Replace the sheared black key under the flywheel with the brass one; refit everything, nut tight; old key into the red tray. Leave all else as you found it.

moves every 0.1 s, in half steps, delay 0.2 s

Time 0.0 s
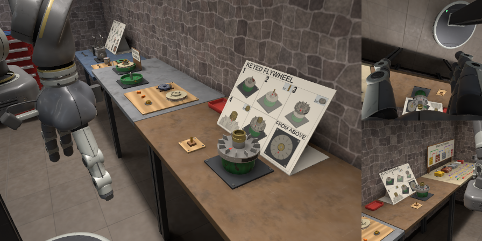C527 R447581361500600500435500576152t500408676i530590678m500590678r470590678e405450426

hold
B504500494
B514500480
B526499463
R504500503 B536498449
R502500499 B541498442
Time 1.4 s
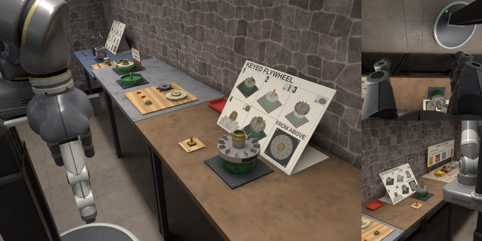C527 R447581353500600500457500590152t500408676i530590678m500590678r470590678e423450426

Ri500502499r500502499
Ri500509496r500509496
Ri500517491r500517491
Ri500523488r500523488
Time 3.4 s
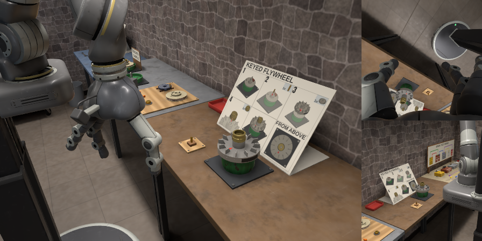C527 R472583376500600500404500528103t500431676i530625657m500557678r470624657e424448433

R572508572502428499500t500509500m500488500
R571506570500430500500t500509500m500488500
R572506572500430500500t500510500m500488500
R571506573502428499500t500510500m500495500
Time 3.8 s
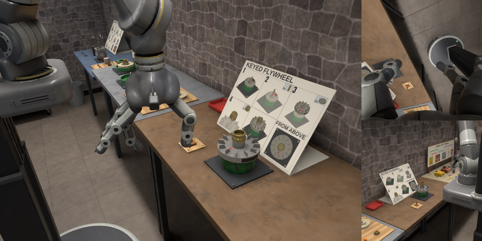C527 R486585390499600500402499479082t500439676i530625657m500544678r470624657e428450435

R571508573502428499500t500510500m500495500
R571508570501430497500t500512500m500497500
R572508572501430497500t500512500
R572506572502428499500t500511500e531520499
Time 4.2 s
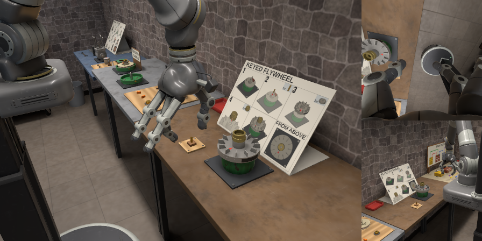C527 R502586406500600500428499430063t500451676i530625657m500537678r470624657e434453437

R572506572500428500500t500504499i500498502m500491498r500498502e533524498
R571506570500430500500t500502500i500500501m500499500r500501500
R572508572502430499500t500505499m500494499r500500501
R572508572502430499500t500503500m500504501r500501500
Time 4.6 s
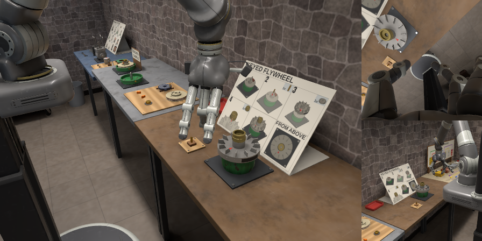C527 R518588422499600499476499403049t500459676i530624657m500532677r470624657e442458438

R569506569501432497500
R563506563501436497500i500502498
R552504551502448499500
R539504540500460500500
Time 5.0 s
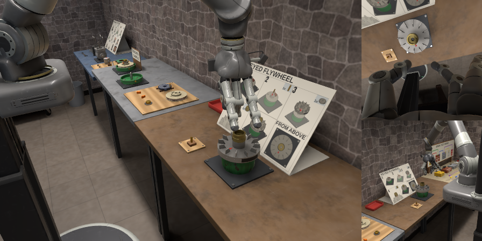C527 R534589437500600500529500404049t500462675i530623659m500535678r470624657e451466440

R526502527499474498500
R516502516501486497500
R506500506502494499500
hold
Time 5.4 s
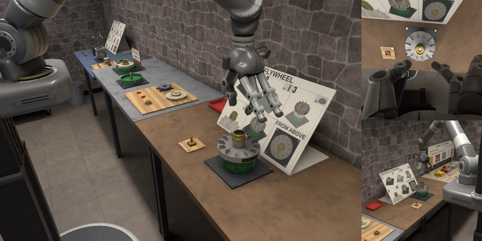C527 R540590444500600500550500413050t500462675i530623659m500535678r470625657e455470441

R500500500
hold
hold
R500502500500514500500
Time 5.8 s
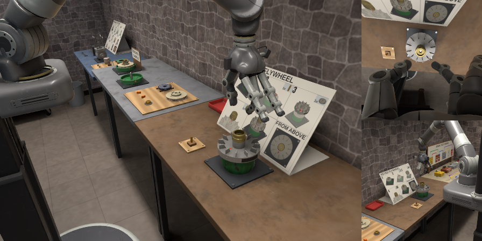C527 R540590444500600500550500414050t500462675i530623659m500535678r470625657e455470441

R500508500500530500500
R501514502500546500500
R501518502500562500500e507506512
R499522503500580500500e508508518
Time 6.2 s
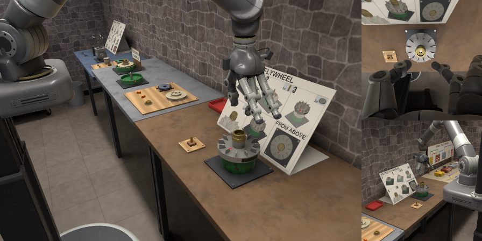C527 R540592444500600500531500405050t500462675i530623659m500535678r470625657e456471443

R498528501500592500500e511510528
R499530503500598500500e511512533
R502528503499598498500e511512533
R499528503499598498500e510512534
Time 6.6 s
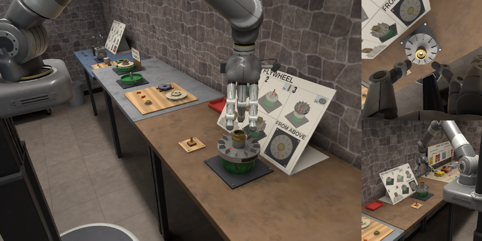C527 R540598445500600500455500411050t500462675i530623659m500535678r470625657e458473448

R499526503500596500500e511514535
R499524503500584500500e510514531
R501520502498570501500e507512526
R500516500498552501500
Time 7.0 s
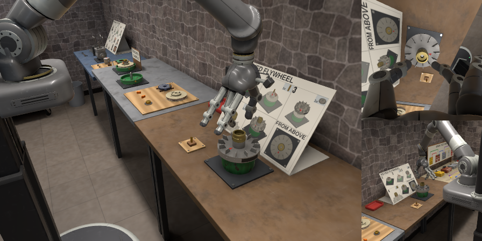C527 R540604445500600500408500460050t500462675i530623659m500535678r470625657e461476455

R501508502499536498500
R499504503499518498500
hold
hold
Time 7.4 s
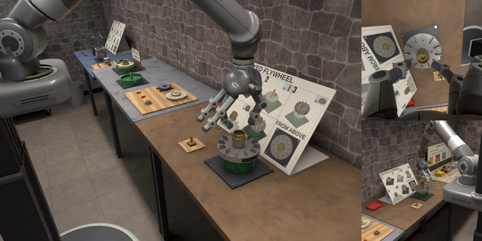C527 R540606445500600500402500483050t500462675i530623659m500535678r470625657e462478459

hold
R500506500500514500500
R499512498500532500500
R497524499500552500500
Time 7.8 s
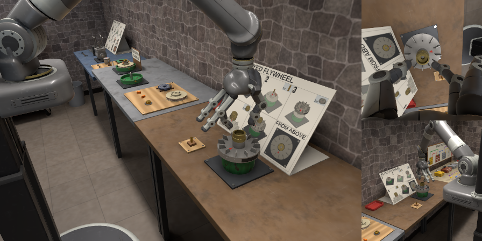C527 R540607445500600500400500490050t500462675i530623659m500535678r470625657e462478459

R497532499500566500500e511526540
R497534499500564500500e512536555
R498532501500554500500e511538556
R500524500500536500500e509530541
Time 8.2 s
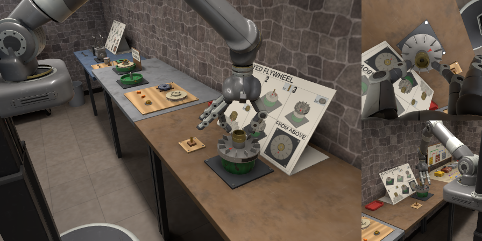C527 R540614445499600500407500536050t500462675i530623659m500535678r470625657e464484467

R501514497499520498500t500503500i500502498m500496500e505518525
R501506497499508498500t500511500m500488500e502510515
R498502501500502500500t500511500e501508513
Rt500501500m500497499
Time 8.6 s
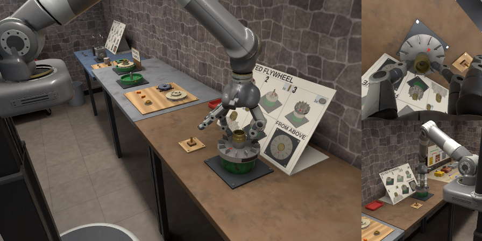C527 R540616445500600500413500549044t500465676i530622659m500532678r470625657e466489474

Rt500507497i500500499m500484494r500495504
Rt500518493i500497503m500469487r500493506
Rt500525490i500494505m500460482r500493506
Rt500524491i500493505m500462483r500492506
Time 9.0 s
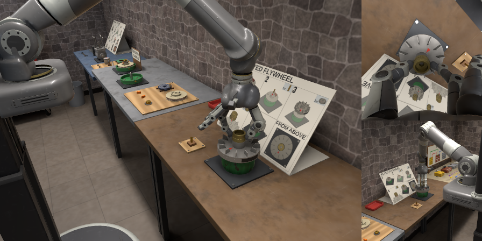C527 R540617445500600500413500549037t500468675i530618663m500529678r470620661e466489475

Rt500526491i500492506m500459482r500492506
Ri500493505r500492506
Ri500493504r500492505
R503500501500492500500i500496503r500492505
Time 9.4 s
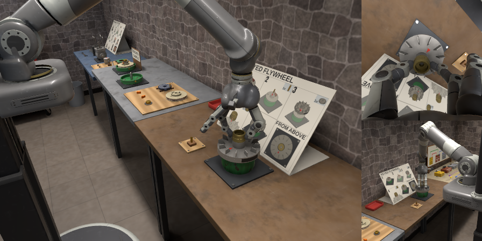C527 R540617445500600500413500549036t500469675i530610669m500529677r470611668e466489475

R502500499500452500500i500496502r500492505
R500500500500408500500i500496502r500492505
R501500502500386500500i500500499
R501500502500382500500
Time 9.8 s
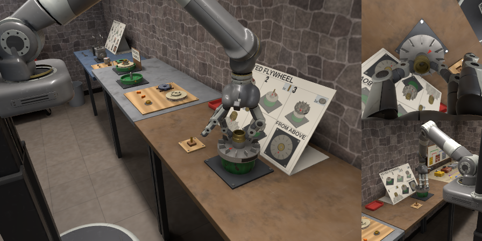C527 R540616445500600500400500504035t500470675i530600675m500528677r470601674e466488471

R500500500500382500500
R500500500502382499500e499486445
R500500500503384501500
R500500500500386500500
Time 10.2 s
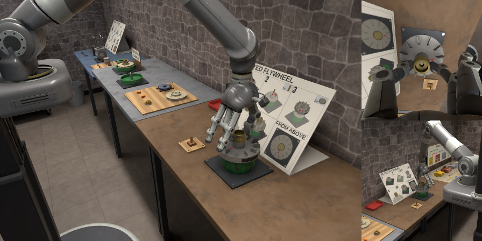C527 R540616445500600500436500423035t500470675i530602674m500528677r470599675e465484461

R500502500500386500500
R500500500500384500500e501496449
R500500500501384502500
R502502499503386501500
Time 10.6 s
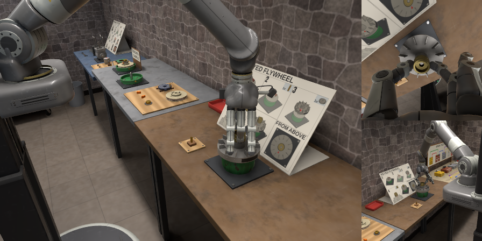C527 R540616445500600499509499400035t500470675i530602674m500528677r470599675e465483451

R500502500502388499500
R500500500500390500500
R502502499500390500500
R502502499500392500500
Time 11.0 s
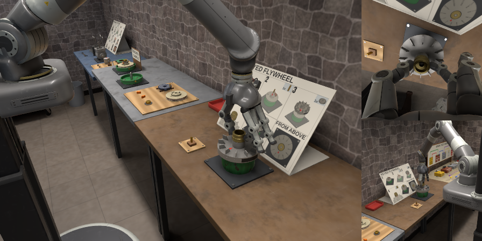C527 R540616445500600500588500452035t500469675i530602674m500528677r470599675e465483442

R502500499500390500500
R502502499501390502500e499512457
R502502499501392502500
R502502499500394500500
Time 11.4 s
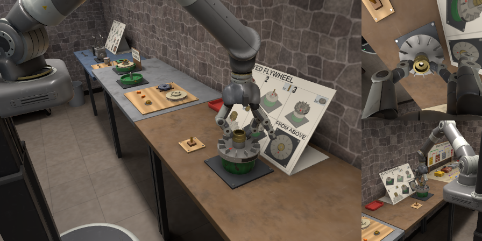C527 R540616445500600500594500534035t500469675i530602674m500527677r470599675e464484434

R502502499500396500500
R502502499500396500500
R502502499500396500500e496516461
R502502499500398500500
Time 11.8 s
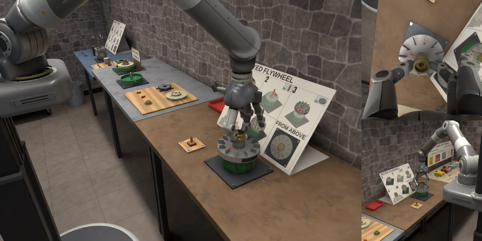C527 R540616445500600500548500588035t500469675i530602674m500527677r470599675e464486427

R502502499500400500500
R502502499500400500500
R503502501500400500500e499520469
R503502501500400500500e497538445
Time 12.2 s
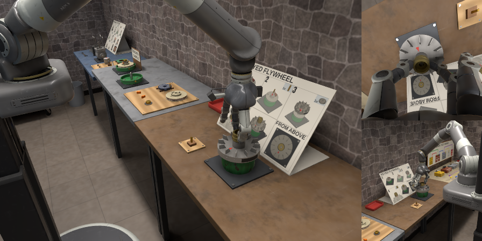C527 R540616445500600500463500593035t500469675i530602674m500528677r470599675e463490420

R503502501500398500500e496558427
R503502501500404500500e495556438
R503502501500420500500
R503502501500444500500t500513496i500503498m500479493
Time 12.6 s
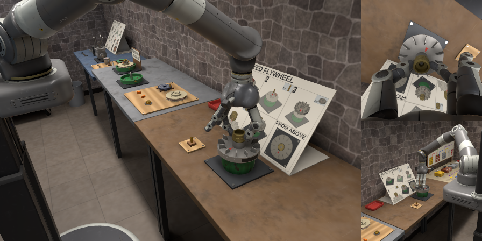C527 R540616445500600500410500543035t500469675i530602674m500528677r470599675e462499407

R503502501500470500500t500499500i500501500m500499500
R503502501500488500500t500498500m500501500
R501502502t500497500i500501499m500501500
Rt500496500m500501500
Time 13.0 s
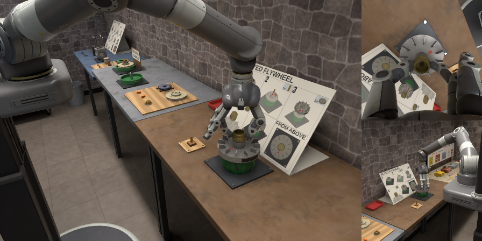C527 R540616445500600500402500522040t500468675i530602674m500531678r470599675e462500406

Rt500496500m500502500r500502499
Rt500498500i500502499m500503499r500505497
Rt500499500i500501500
R498500501500508500500i500504498m500501500r500506497
R498500501500546500500t500499500i500513491r500513492e502472529
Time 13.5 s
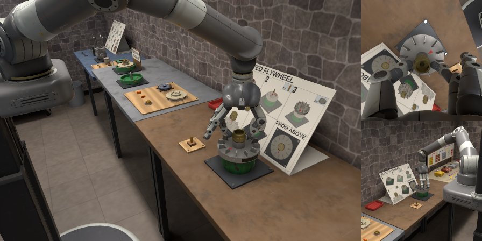C527 R540616445500600500403500523046t500465675i530603673m500534678r470602674e462501406

R498502501500586500500i500514490m500501501r500513491e507444565
R500500504500604500500i500509493r500513490e508436587
R501498502500608500500i500512490r500509493e508444596
R503496496500608500500t500499501r500509493e504460580
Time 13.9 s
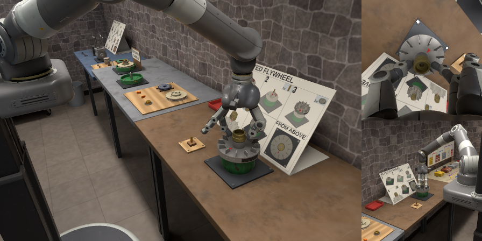C527 R540617445499600500429499571048t500464675i530614666m500535678r470615665e463491418

R502496499500606500500i500511491r500505496
R500498500500606500500i500508493r500503497
R500500500498606501500i500505496
R500500500498608501500r500502498
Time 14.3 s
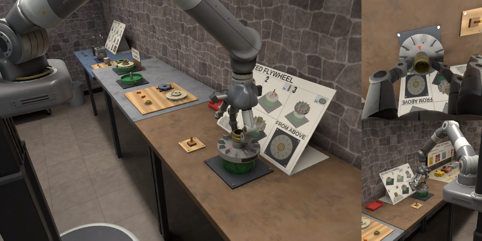C527 R540616445500600501505499600049t500463676i530622659m500535678r470622659e464485432

R500500500500610500500i500501499
R499500498500610500500
R497500499500608500500
R498500501500610500500
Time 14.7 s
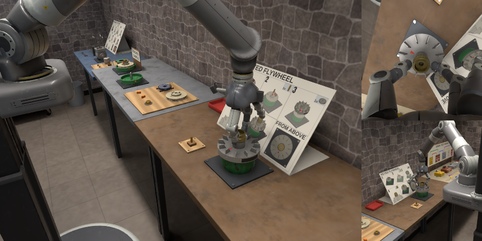C527 R540616445500600500571500570049t500463676i530624657m500535678r470624657e465484440

R500500500500612500500
R502498499500614500500
R500498500500614500500
R500500500500614500500
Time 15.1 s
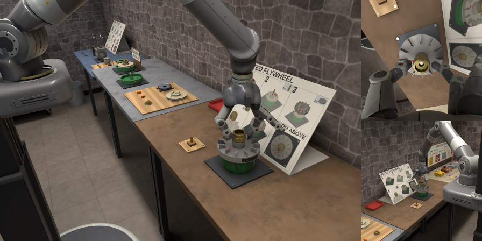C527 R540616445500600500598500480049t500463676i530625657m500535678r470624657e465483449

R498500501500614500500
R500500500500614500500e501504538
R500500500498614501500
R498502501498614501500
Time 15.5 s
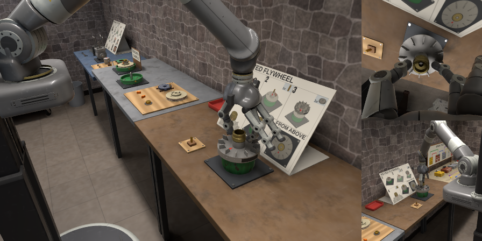C527 R540616445500600501555500417049t500463676i530625657m500535678r470624657e465484458

R498502501500614500500
R500500500500614500500
R500500500500616500500
R498500501497614499500
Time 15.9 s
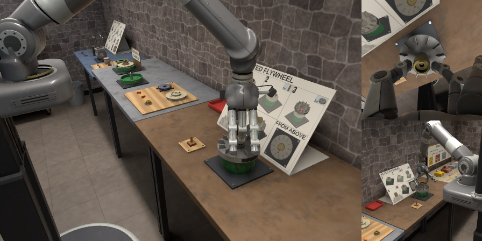C527 R540616445500600501459500409049t500463676i530625657m500535678r470624657e466487468

R500500500497614499500
R500500500500614500500e499522539
R500500500500614500500
R500500500500608500500
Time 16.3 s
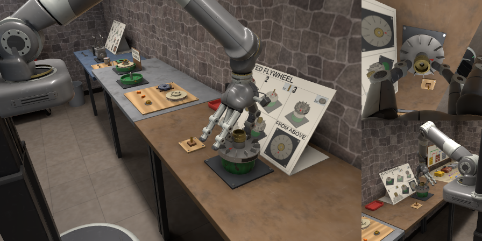C527 R540616445500600500403500475049t500463676i530625657m500535678r470624657e466491478

R499500503500590500500
R500500500500566500500t500507500m500494500
R499502498498536501500t500506500m500495500
R500500500500514500500t500509498i500498502m500487497r500497502
